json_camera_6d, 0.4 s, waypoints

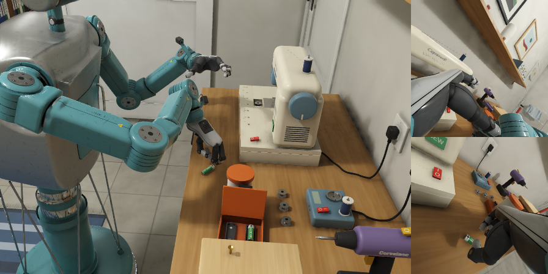R 13 74 1177, -3 85 53, 68 41 -62, 14, tips 17 26 106, 17 67 108, 6 43 74. L 5 -200 1209, -15 55 -82, -97 7 22, 96, tips 15 12 123, 21 -106 124, 4 -106 125. Camera 728, 3 -84 -53
{"right": {"position": [0.013, 0.074, 1.177], "rotation": [0.736, -0.343, 0.583, 0.676, 0.405, -0.615], "gripper": 0.014, "thumb": [0.017, 0.026, 0.106], "index": [0.017, 0.067, 0.108], "middle": [0.006, 0.043, 0.074]}, "left": {"position": [0.005, -0.200, 1.209], "rotation": [-0.180, -0.832, -0.525, -0.973, 0.071, 0.222], "gripper": 0.096, "thumb": [0.015, 0.012, 0.123], "index": [0.021, -0.106, 0.124], "middle": [0.004, -0.106, 0.125]}}

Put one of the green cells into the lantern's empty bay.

{"right": {"position": [0.008, 0.112, 1.195], "rotation": [0.690, -0.528, 0.495, 0.715, 0.393, -0.578], "gripper": 0.014, "thumb": [0.017, 0.026, 0.106], "index": [0.017, 0.067, 0.108], "middle": [0.006, 0.044, 0.074]}, "left": {"position": [0.005, -0.200, 1.209], "rotation": [-0.181, -0.831, -0.526, -0.972, 0.071, 0.222], "gripper": 0.096, "thumb": [0.015, 0.012, 0.123], "index": [0.021, -0.106, 0.124], "middle": [0.004, -0.106, 0.125]}}
